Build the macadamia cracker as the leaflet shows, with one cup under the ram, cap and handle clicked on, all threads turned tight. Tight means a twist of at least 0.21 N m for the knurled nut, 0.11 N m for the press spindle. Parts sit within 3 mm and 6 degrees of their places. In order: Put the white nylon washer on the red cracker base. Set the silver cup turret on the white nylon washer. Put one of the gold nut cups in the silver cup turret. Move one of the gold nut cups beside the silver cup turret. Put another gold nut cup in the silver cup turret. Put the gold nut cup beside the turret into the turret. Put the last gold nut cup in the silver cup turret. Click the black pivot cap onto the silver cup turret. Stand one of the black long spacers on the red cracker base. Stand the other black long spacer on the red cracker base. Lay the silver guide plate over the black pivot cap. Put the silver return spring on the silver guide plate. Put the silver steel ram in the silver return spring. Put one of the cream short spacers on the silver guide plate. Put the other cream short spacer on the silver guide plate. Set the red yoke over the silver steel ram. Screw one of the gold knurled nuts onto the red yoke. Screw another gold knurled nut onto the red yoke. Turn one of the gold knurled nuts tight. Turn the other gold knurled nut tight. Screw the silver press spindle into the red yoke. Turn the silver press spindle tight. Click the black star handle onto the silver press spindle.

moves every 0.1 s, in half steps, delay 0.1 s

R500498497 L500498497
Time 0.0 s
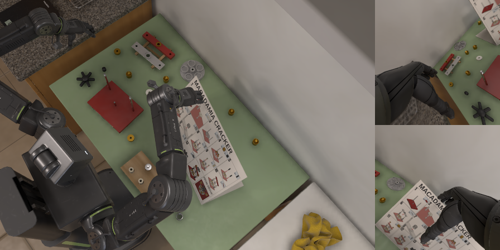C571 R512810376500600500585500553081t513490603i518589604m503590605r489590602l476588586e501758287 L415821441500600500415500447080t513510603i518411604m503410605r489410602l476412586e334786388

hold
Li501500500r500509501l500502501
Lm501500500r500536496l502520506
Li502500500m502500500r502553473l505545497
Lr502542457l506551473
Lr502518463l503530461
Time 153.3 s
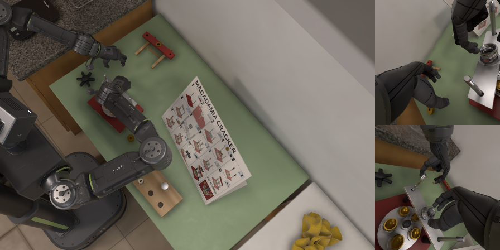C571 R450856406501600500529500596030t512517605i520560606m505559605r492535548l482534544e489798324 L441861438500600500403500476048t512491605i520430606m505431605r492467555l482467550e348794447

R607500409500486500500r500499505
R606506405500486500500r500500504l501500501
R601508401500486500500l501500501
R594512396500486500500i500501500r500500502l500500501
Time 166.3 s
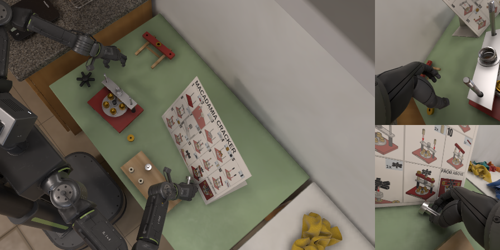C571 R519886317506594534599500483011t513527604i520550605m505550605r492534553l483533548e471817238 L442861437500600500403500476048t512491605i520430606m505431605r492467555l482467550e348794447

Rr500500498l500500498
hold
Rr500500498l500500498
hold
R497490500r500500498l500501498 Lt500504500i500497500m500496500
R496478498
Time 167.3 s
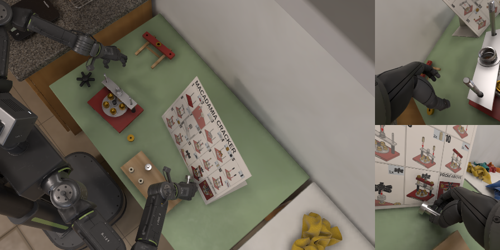C571 R518882317504594534599501485011t513526605i520550605m505549605r492534548l482534544e470817237 L442861437500600500403500476055t512495605i520427606m505427605r492467555l482467550e348794447

R465474549505466524500 L501484494496498498500
R461474555508462527500r500501499 L509454486491494494500
R460474556511462527500 L525434463483488490500
R458472557513462528500 L546430435474484485500
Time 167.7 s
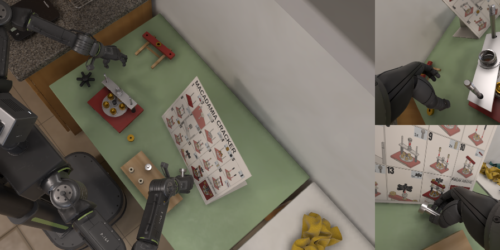C571 R512878324487593535599513501011t513526605i520550605m505549605r492535548l482535543e471816238 L442859437501600498403500475055t512495605i520427606m505427605r492467555l482467550e348793447

R458470560516462528500 L561440408467480483500e551478491
R456470561517464529500 L569450392463478481500e563482490
R454468562519464528500 L567456384461476482500e569484488
R453466563522466529500 L560462377459474483500e569492488
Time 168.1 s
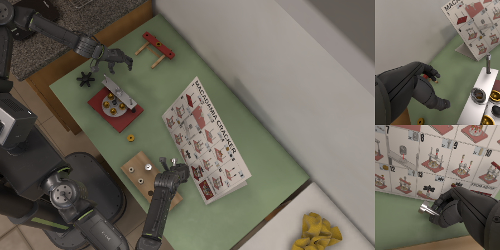C571 R505873333466586537593527523011t513526605i520550605m505549605r492535547l482535543e474815241 L451848424510598483407504465055t512495605i520427606m505427605r492467555l482467550e354790446

R453466563523466527500 L550468371459476486500
R454466562523468527500 L547478367458476487500
R456466561525468526500 L547488367458478487500
R455466559528470527500 L551500369456480485500e590534479
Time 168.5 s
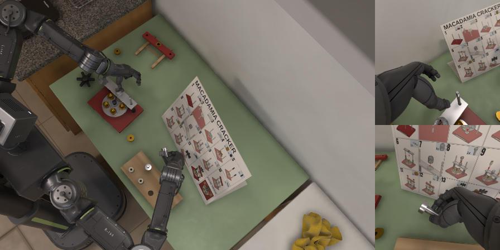C571 R497868344446575538582537544011t513526605i520550605m505549605r492535547l482535543e478814245 L461843403522591464413502451055t512495605i520427606m505427605r492467555l482467550e366789444

R455466557529472525500e527490535 L553510372458482487500e595546476
R457466555531474524500 L557520376458484487500e597560472
R462470549530476523500 L552530393459486489500e587574472
R469480541527480519500 L542542416463488491500
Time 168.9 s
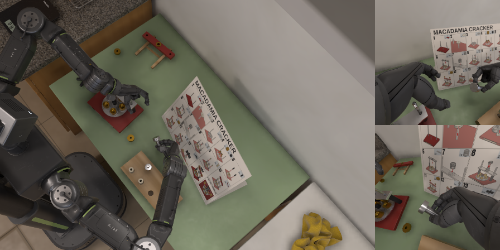C571 R489862353430560537567540562011t513526605i520550605m505549605r492535547l482535543e482813251 L471843381532579447418495442055t512495605i520427606m505427605r492467555l482467550e381795440

R476494531522486516500 L527544447471490492500
R485508519516490511500 L513542470480492493500
R492514509 L503530490486496495500
L498518497493498498500
